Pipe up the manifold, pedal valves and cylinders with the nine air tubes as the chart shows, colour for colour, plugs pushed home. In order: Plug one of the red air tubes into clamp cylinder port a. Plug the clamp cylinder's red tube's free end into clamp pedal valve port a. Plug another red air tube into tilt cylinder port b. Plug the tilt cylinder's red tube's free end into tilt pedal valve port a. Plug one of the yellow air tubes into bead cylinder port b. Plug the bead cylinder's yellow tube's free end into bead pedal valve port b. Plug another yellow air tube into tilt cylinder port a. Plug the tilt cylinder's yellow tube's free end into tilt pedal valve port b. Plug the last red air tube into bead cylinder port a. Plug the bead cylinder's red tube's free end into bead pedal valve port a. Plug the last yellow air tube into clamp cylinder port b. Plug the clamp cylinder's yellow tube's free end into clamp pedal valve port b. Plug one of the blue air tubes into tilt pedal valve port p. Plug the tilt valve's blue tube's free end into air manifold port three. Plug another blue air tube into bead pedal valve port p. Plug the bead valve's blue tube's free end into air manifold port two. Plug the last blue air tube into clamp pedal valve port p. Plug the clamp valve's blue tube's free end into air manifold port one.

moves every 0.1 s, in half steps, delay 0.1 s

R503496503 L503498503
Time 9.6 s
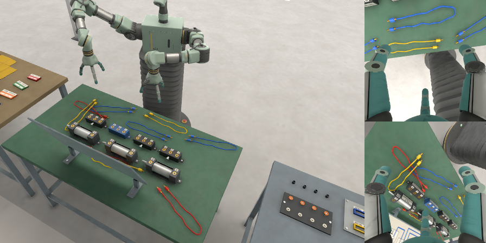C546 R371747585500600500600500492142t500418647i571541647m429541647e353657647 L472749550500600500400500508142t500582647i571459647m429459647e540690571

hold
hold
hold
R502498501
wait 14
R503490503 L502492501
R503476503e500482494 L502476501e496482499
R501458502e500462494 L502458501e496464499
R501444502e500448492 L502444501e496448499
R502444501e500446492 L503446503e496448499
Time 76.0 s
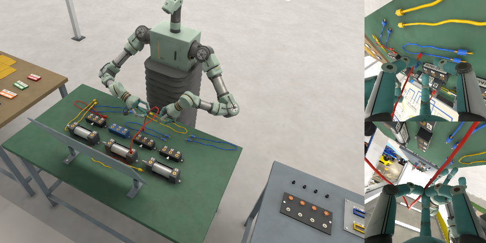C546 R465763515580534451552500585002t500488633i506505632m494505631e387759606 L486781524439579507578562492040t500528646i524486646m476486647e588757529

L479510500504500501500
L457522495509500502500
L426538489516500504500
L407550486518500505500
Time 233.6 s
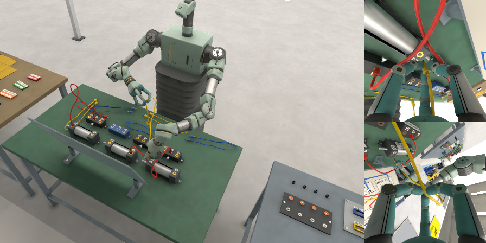C546 R464740513562534430557419511008t500488632i510504632m490506633e400758607 L474780452469595508436486424009t500512645i510494646m488492646e545732494

hold
hold
hold
hold
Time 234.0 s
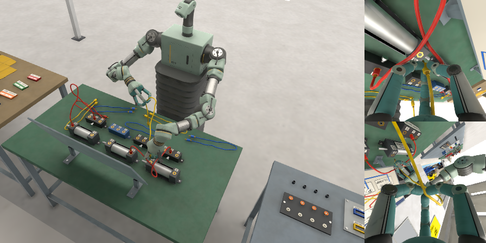C546 R464740513562534430557419511008t500488632i510504632m490506633e400758607 L474780452469595508436486424009t500512645i510494646m488492646e545732494

hold
hold
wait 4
L506512498504500499500
L509526495508500498500
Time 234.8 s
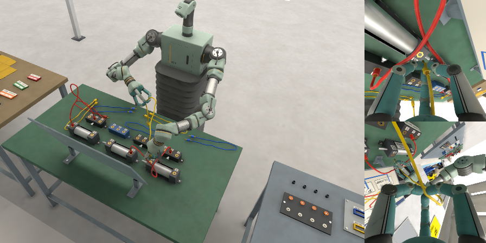C546 R464740513562534430557419511008t500488632i510504632m490506633e400758607 L474780452469595508436486424009t500512645i510494646m488491646e545732494

L509532495
L506526498
L504520501
L503514503
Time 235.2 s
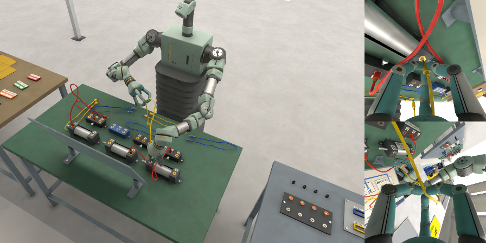C546 R464740513562534430557419511008t500488632i510504632m489506633e400758607 L475785451470595512436489424009t500512645i510494646m488491646e542732495

L503512503
L503510503
hold
hold
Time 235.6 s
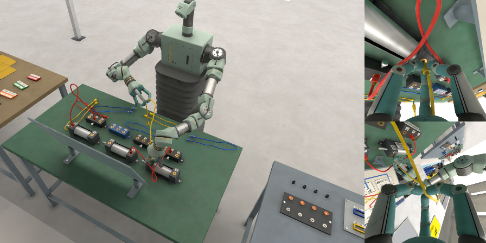C546 R464740514562534430557419511008t500488632i510504632m489506633e400758607 L475787451470595512436489424009t500512645i510494645m488491646e542733495

L503504503
hold
hold
R502496501
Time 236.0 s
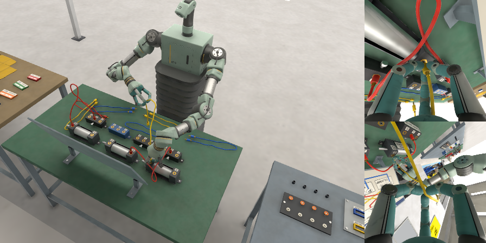C546 R464740514562534430557419511008t500488632i510504632m489506633e400758607 L475787451469595512436489424009t500512645i510494645m488491646e542733495

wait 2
L505510503
L505518503
L505524503
L507522502
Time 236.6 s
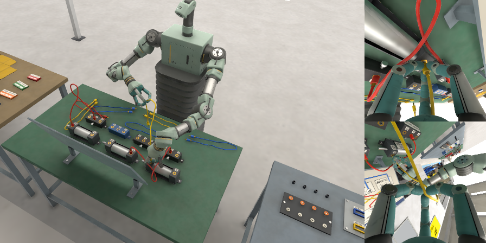C546 R464740514562534430557419511008t500488632i510504632m489506633e400758607 L475788451469595512436489424009t500512645i510494645m488491646e542733496

L507526502
L507530502
L507532502
L507530502
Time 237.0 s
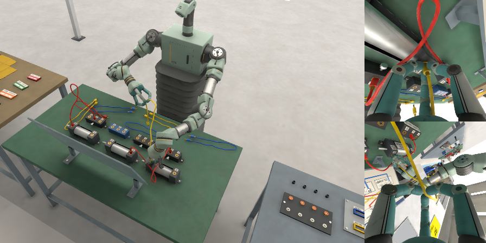C546 R464740514562534430557419511008t500488632i510504632m489505633e400758607 L475790451469594511436488424009t500512645i509494645m488492645e541734496

hold
hold
Li472517475m532519474
hold
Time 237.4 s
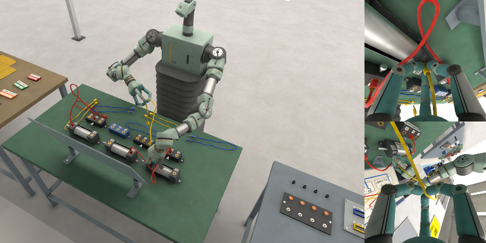C546 R464740514562534430557419511008t500488632i510504632m489505633e400758607 L475790451468594511436488424009t500512645i508494644m487493645e541734496

hold
L507524504
L508522506
hold
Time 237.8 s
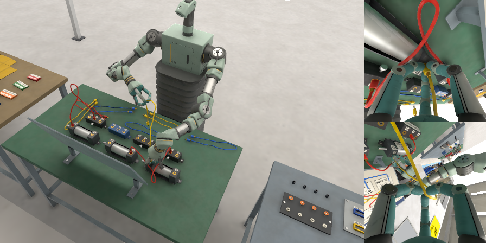C546 R464740514562534430557419511008t500488632i510504632m489505633e400758607 L475790451469594511436488424009t500512645i508494644m486493645e541734496

hold
L508524508
L508526506
L508528506
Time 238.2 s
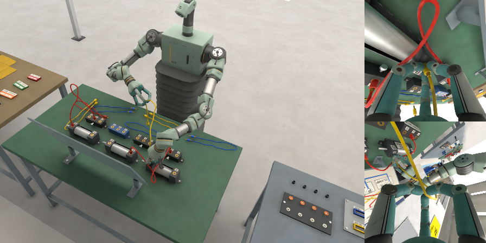C546 R464740514562534430557419511008t500488632i510504632m489505633e400758607 L475790451469594511436488424009t500512645i508494644m486493645e541734496

hold
hold
hold
hold
L508512506t500475484i473516477m533518475
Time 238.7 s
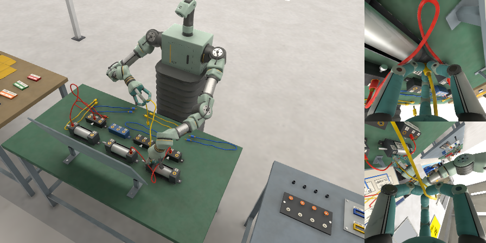C546 R464740514562534430557419511008t500488632i510504632m489505633e400758607 L475790451468594511436487424009t500512645i507495644m486493645e541734496

L508500506t500483490i482511486m524513484
L508498506t500501498i501500498m505502496
L510494506t500513501i515492503m491494501
L517472502t500515501i517490503m489492501
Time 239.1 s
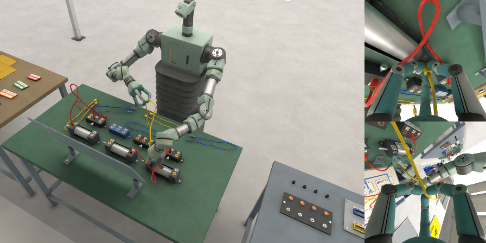C546 R464740513562534430557419511008t500488632i510504632m489505633e400758607 L475790451469594511436489424012t500515645i509495643m486493645e542735496

L528444496t500515502i519489504m488492502
L554418491502500506500t500506501i517491503m494496501
L580402488503498512500t500501500i511494501m498499500
L614404493507494517500i503498500m501501499
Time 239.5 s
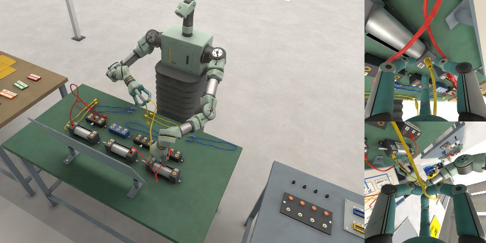C546 R464740514562534430557419511008t500488632i510504632m489505633e400758607 L480782450468594512437488424045t500530647i528484647m475485647e546733494

L633412509510486520500t500494498i490506497m508505497
L635428544514470513500t500487495i479512493m516509493
L622442582518456505500t500500501i499501500m499499501
L605452618524442496500t500505502i504498503
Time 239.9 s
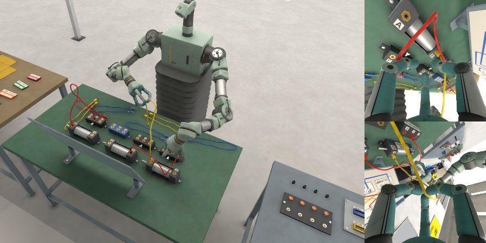C546 R464740513562534430557419511008t500488632i510504632m489505633e400758607 L499769452459590512446486417023t500521644i517490643m485491643e569733492

L595460640526434491500i510495505m491495504
L582470647530428490500i505497502
R501498502 L570478647533424491500i501499500
R522504498500492500500 L550490638536420494500
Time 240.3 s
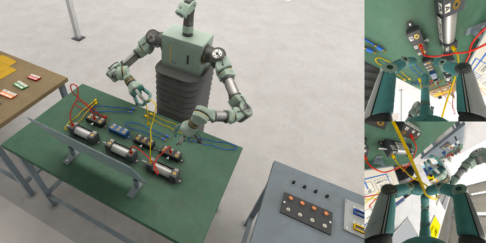C546 R464740513562534430557419511008t500488632i510504632m489505633e400758607 L513763472459591508478499402041t500528647i526486647m476486646e595731497

R548512493500484500500 L530502623537420498500
R573520486500474500500 L506518604539420500500
R587526484500468500500 L485528589540422503500i499500500
R591528483500466500500 L470536579541422507500
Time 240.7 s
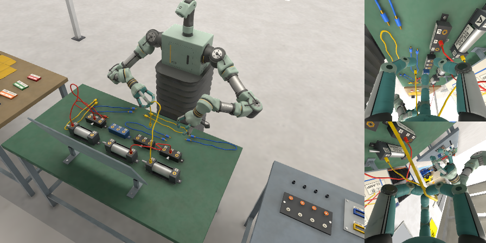C546 R472742512568534436556419516008t500488632i510504632m489505633e402759603 L517764491456590507522518404040t500528647i525486647m476486647e609728502

R587530484500468500500 L462540573541424507500e496544516
R570528489500474500500 L459542569544424509500
R550530494498482501500 L457542568544426509500
R531530498 L457542568546426510500
